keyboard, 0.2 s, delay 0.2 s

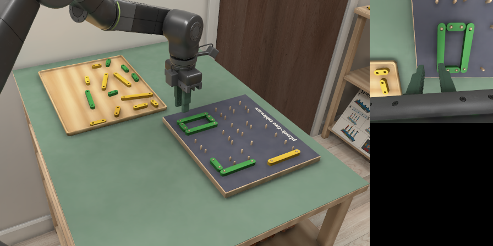R 12 587 886, 0 100 0, 54 -1 -84, 24. Base. Camera 654, 2 59 81, 100 -3 0

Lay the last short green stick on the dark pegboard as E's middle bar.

> a47 w30 q1
